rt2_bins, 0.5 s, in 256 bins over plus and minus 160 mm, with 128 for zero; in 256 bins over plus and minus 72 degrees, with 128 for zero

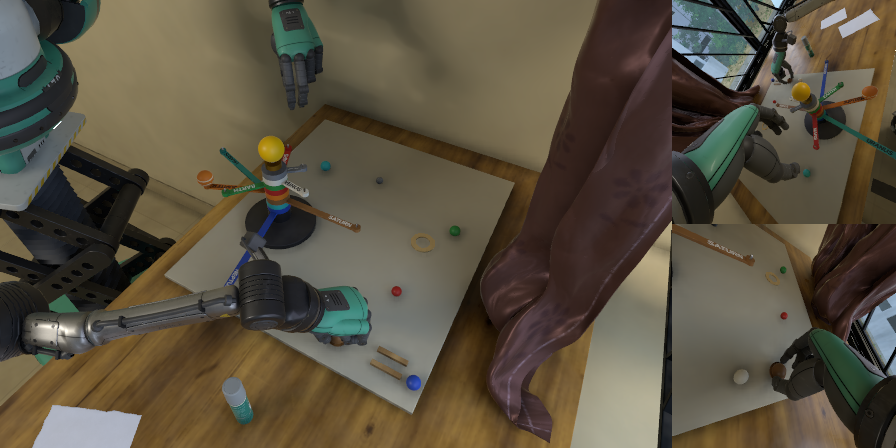R 630 -338 32, 0 1 -100, 90 44 0, 13, tips 15 27 124, 15 67 125, 6 43 74, -10 40 66, -21 39 59. L 541 40 224, 0 0 -100, -32 95 0, 56, tips 15 -11 124, 24 -83 126, 6 -82 125, -10 -40 66, -22 -39 60. Base. Camera 631 -669 641, -1 68 -74, 100 1 0

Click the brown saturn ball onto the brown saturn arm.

0 128 128 128 128 128 128 255 128 133 127 128 122 127 128 128 126 128 128 126 129 128 126 128 128 128 128 128 128 107 128 128 128 128 128 128 128 128 128 128 128 128 128 128 128 128 128 128
